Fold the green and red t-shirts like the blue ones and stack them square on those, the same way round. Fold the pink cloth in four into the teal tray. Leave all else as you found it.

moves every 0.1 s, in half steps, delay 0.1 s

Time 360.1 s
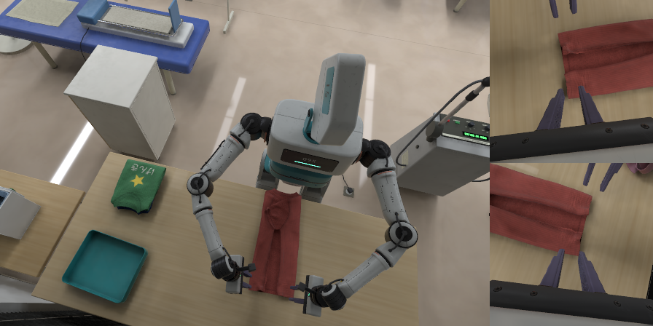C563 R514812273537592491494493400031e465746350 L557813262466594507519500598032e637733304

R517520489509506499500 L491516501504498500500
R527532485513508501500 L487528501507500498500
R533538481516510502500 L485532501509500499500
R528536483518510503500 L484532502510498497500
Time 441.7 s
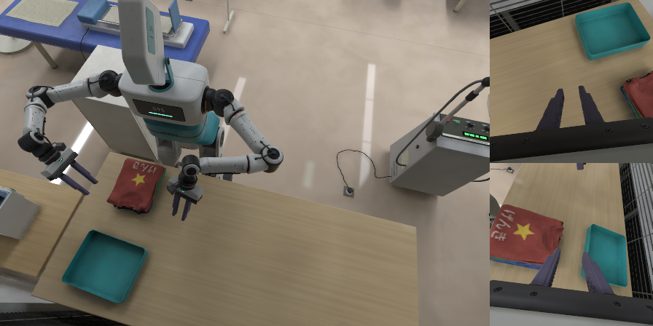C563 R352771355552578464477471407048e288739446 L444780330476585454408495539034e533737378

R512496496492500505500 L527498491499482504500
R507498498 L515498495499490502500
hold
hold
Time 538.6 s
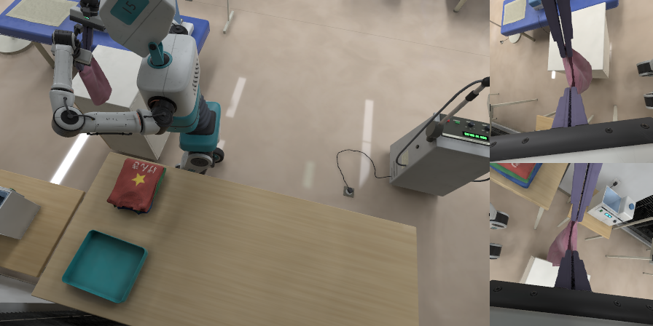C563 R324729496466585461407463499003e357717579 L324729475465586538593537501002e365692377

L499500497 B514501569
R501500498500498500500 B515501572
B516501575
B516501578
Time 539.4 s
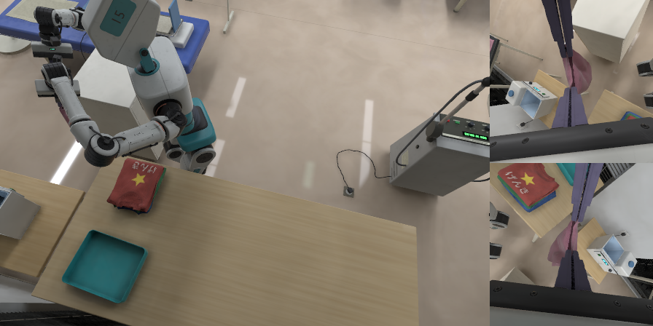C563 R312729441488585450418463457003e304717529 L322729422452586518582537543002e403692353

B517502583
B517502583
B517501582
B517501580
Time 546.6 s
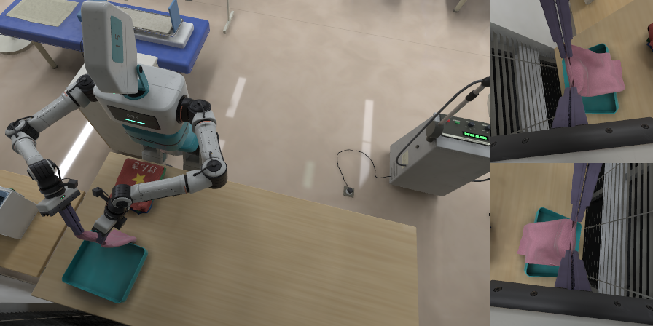C563 R354766305523577441475446420003e289736397 L375766299450578463524554581002e480717350

R486518465493500502500 L488518463493500502500
R488518463492500503500 L489520462493500502500
R490520464493500502500 L489520462492500503500
R488522463493500502500 L488522463492500503500
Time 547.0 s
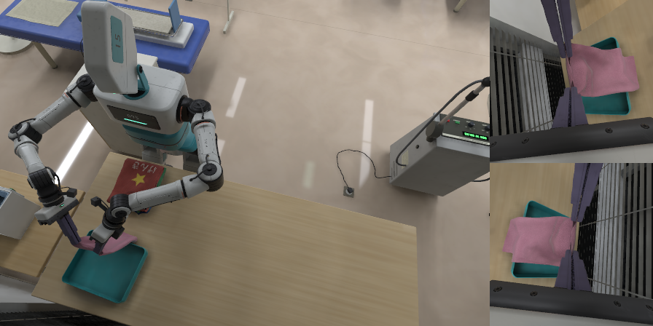C563 R352770298522575438476442422003e291739396 L372770292448576460524558578002e476721348

R486524463493500502500 L490524464493500502500
R488524463493500502500 L488522463493500502500
R490524464493500502500 L490524466493498502500e482512495
R490524466493500502500 L490524466493498502500e481512495
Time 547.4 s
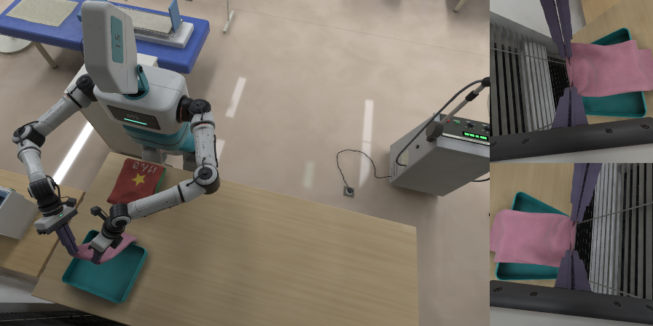C563 R349775290521572434477439425003e293742395 L370775284448573456523562575002e472724347

R489524468495502502500 L490526466495500502500e482514497
R491528469495502502500e512512492 L491528467497500503500
R491528469 L491526467495500502500
R489524468496500500500 L490524470
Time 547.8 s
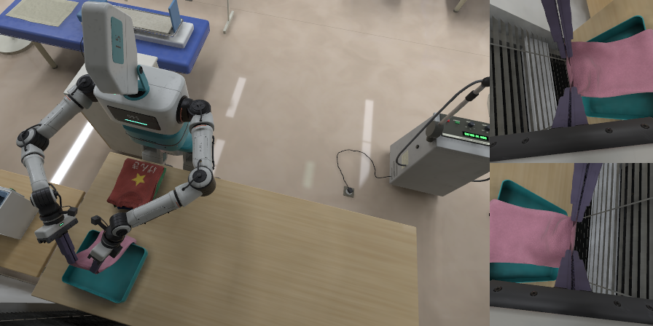C563 R347781283520571432477436427003e296744393 L368781276446571454522564573002e468727346

R490530470 L492532471497500501500
R488530470495500502500 L491530469496500500500
R490532470 L491530469
R492532471 L492530471496500500500
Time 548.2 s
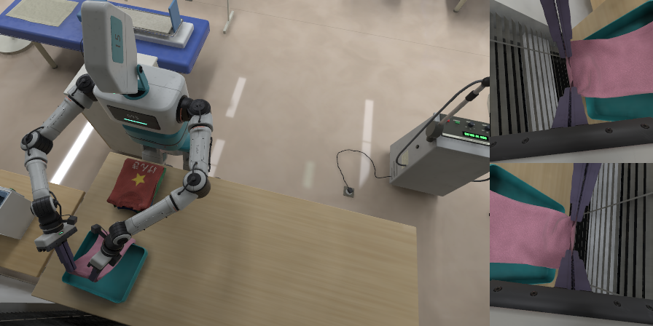C563 R345788276519569430478434428003e299747391 L366787270446570453522566572002e462732346

R492532471496500500500 L492532471
R491532473495500502500 L493532474497498503500
R491526479 L492526477
R495518485 L496518483496500500500
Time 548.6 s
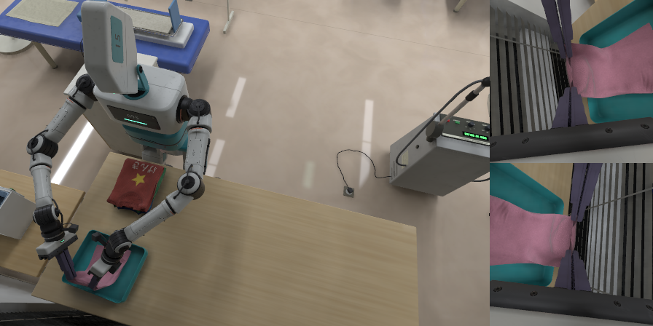C563 R343794271519568429478432430003e304750389 L364794264446568451521567571002e457738346

L498508493
R501502498 L501504498
R500500500
hold
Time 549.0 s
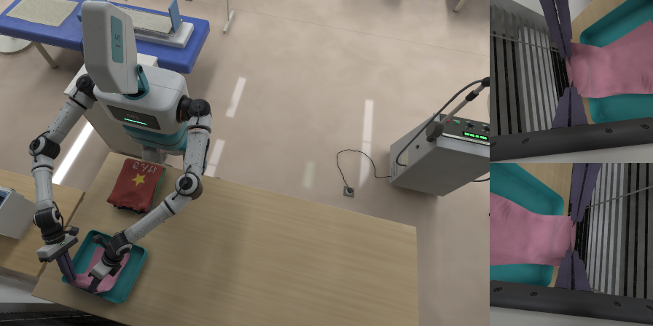C563 R343795270519568429478432430003e305750389 L364795263445567450521569570002e456739346

hold
hold
L500498500
L498498499
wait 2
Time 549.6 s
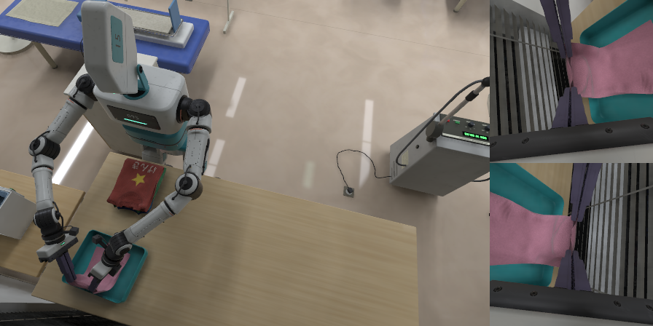C563 R343795270519568429478432430003e305750389 L363795263445568450521569570002e456738346

hold
R502504507503500499500 L502504507504500500500
R505508515508500497500 L505508515510500497500
R508514523512500496500 L508514523515500495500
R509516527517500496500 L509516527517500494500
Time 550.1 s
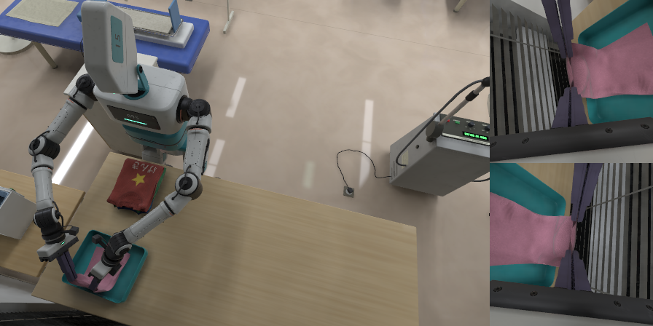C563 R344797272520570431477435427003e304750389 L364796266446571454522565573002e456738346

R510518530519500495500 L509518531517500494500
R510518530519500495500 L509518531517500494500
R508514524515500495500 L508516524517500496500
R506510517512500496500 L505510519512500496500
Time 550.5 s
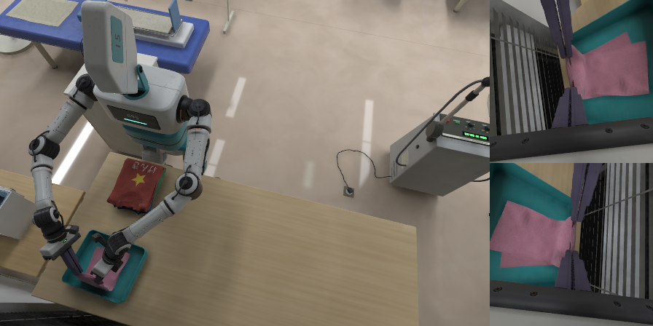C563 R346801278523578441475446419003e305749388 L366800272450578463525554581002e455738346

R503506510 L503506510
L501502503503500499500
hold
hold
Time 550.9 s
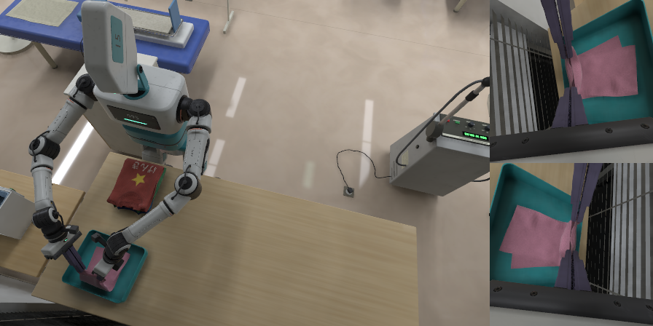C563 R346802280524580444474450417003e305749388 L367801274451580467526550583002e455738346

hold
hold
R497500501
L502502501
hold
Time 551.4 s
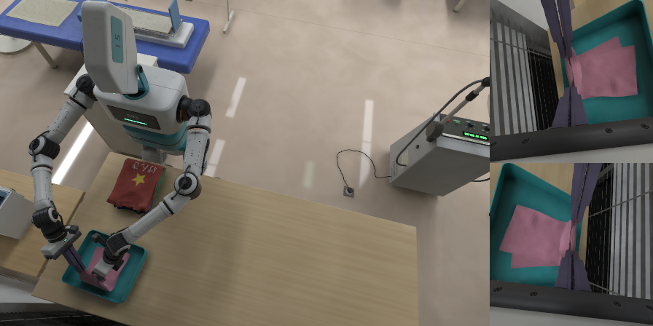C563 R346801280524580444474450417003e305749388 L366801274451580467526550583002e455738346

hold
L501500498
hold
R500494500 L500494500
R500482500 L500480500
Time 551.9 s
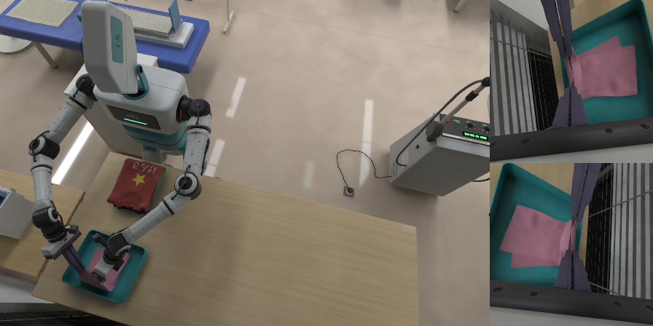C563 R346801280524580444474450417003e305749388 L367802274451580467526550583002e455738346

R500464500 L500464500
R501448503 L501448503
R500440504 L501440503
R500438504 L500438504
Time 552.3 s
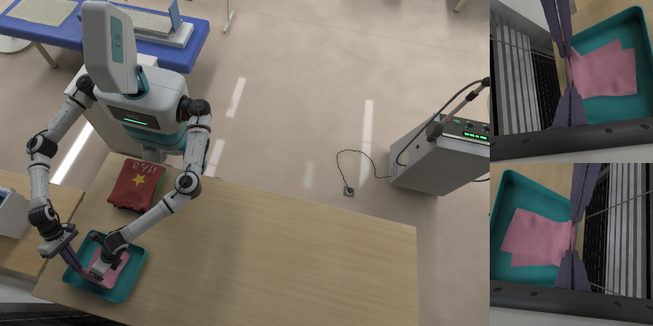C563 R346793280524580444474450417003e303744388 L367793274451580467526550583002e456733346

R500440504 L502438505
R502440505 L502438505
R504436506 L503438508
R505436508 L507436509
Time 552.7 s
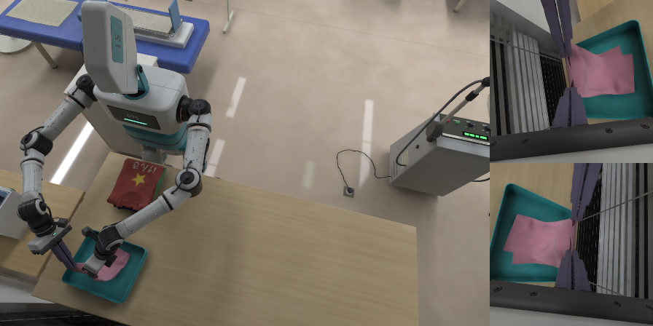C563 R347779281524580444474450417003e303738387 L367779275451580467526550583002e458726346

R508436512 L509434510
R512434513 L513434511
R516434515 L516434515
R518436515 L517436517
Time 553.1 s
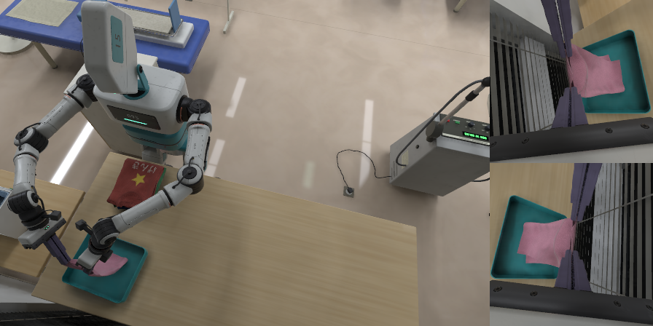C563 R349765284524580444474450417003e303731387 L369765277451580467526550583002e461719347

R519438518 L519438518
R520440521 L520440521
R520444521 L520444521
R519448522 L519448522
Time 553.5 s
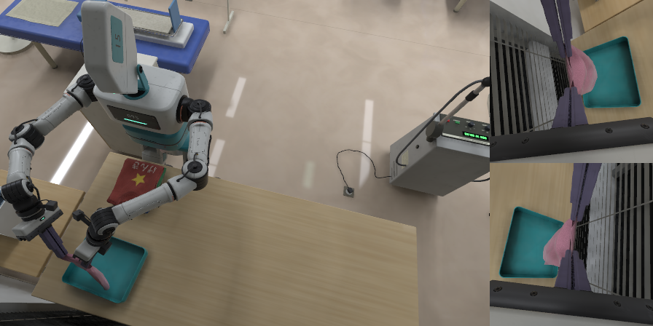C563 R353751288524580444474450417003e303724387 L374751282451580467526550583002e466713348

R520450525500498500500 L520450525500498500500
R522452528 L522452528
R523454530502498501500 L524452533
R525454535502498501500 L525454535502498501500
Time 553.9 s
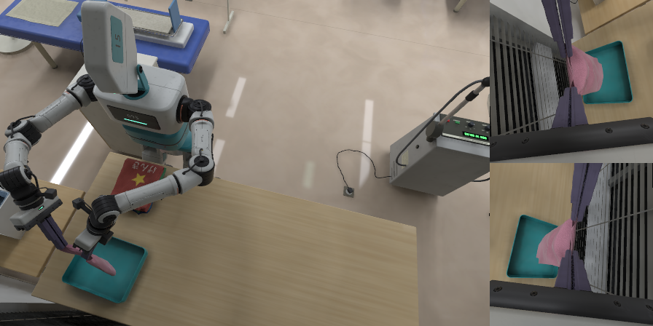C563 R357740294524579444475450417003e304719388 L378740287451580466525550583002e472708350

R528456539500498500500 L528456539
R527458540500498500500 L527458542
R528460545 L528460545501498498500
R530460546500498500500 L531462548
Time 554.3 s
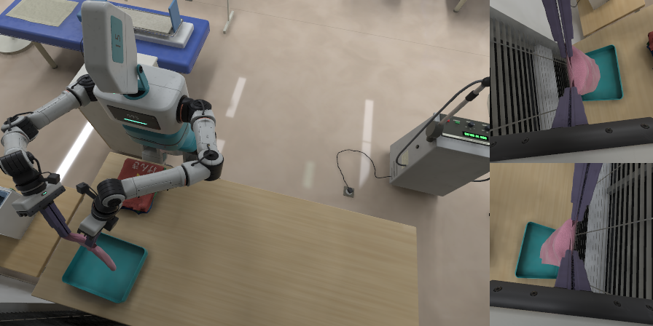C563 R363731302525580445476450417003e304714389 L384731296451580466524550583002e479704354

R531462548500496500500 L532462551500498500500e539478521
R532466551 L533466553e542478525
R530470546 L530472550e533486519
R522478536502498501500 L524478537503498499500
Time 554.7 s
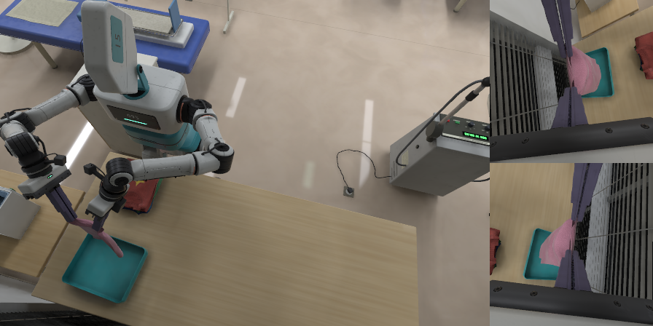C563 R370723313526579445477449417003e304709390 L391723307452580464522551583002e488700358

R515488523 L515486523
hold
hold
hold
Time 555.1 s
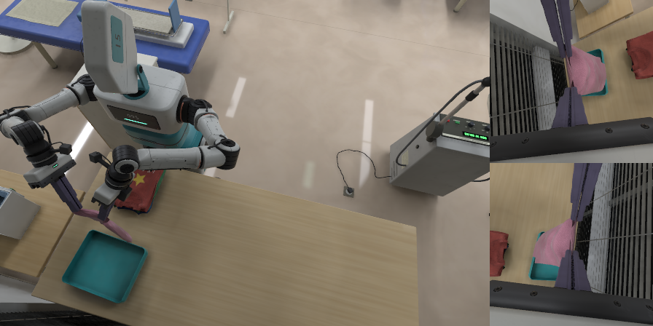C563 R373720317526580446478450416003e304708390 L394720312452580465522550584002e489699359

R500500500
hold
B499500498
B497500489
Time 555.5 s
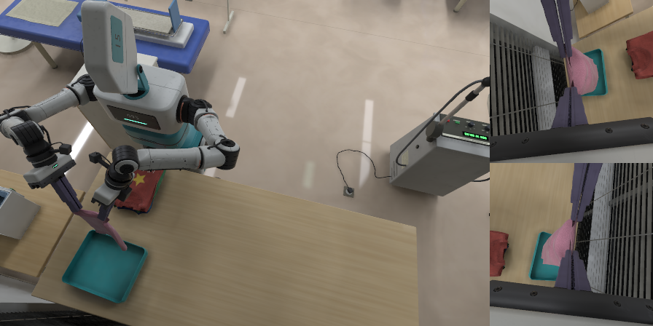C563 R373720317526580446478450416003e304708390 L394720312452580465522550584002e489699359

B494500477
B491500464
R497500503 L497500503 B487501453
B484501443
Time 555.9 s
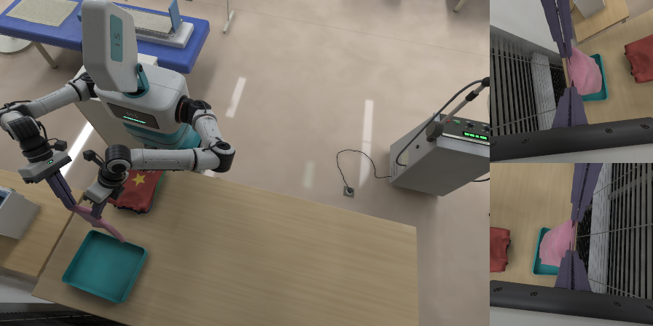C563 R362720323521580444471450418003e300708405 L383721316449580469529550582002e481699355

B483501435
R497498501 L499498502 B482501429
B480501425
R499500502500502500500 B480501424
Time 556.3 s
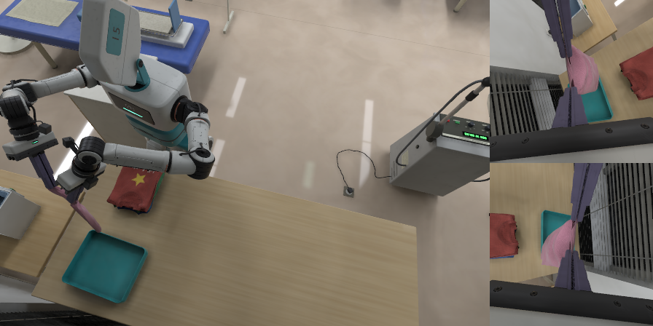C563 R340720341510580441456450426003e295708436 L359721330444581480545550574002e461699349

B480502425
L500500500 B481502429
L501500498499502502500 B483501434
R501500498 B485501442
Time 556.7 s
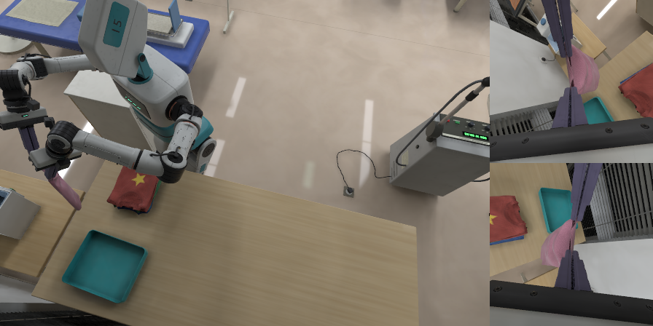C563 R320720367496580440440450438003e297708468 L336720352441580493560550563002e441699346

L501500498500500500500 B487501451
B490500462
B493500474
R501500498 L501502498 B496500487
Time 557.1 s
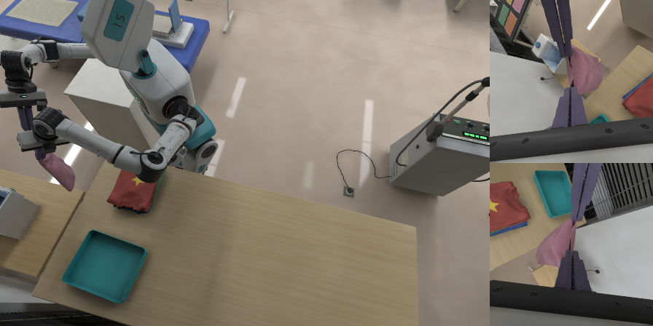C563 R311720384487580441432450447003e302708485 L325720367440580501568550553002e429699347

R501500496 L503502497 B495500497
R501500496500500500500 B485500501
B470500501
B456500500
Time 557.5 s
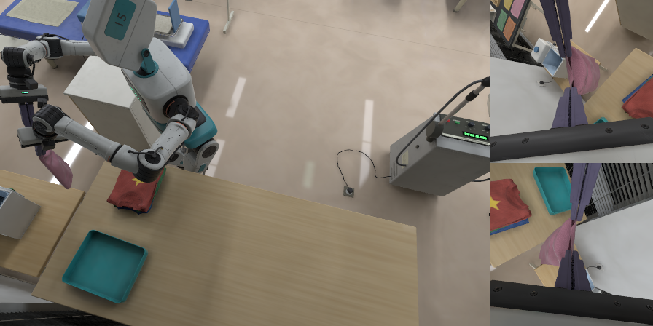C563 R315721389487580441431450447003e307708489 L329721371441580502569549553002e434699351

B447500499
R504498501 B442500499
B443500500
B448500500
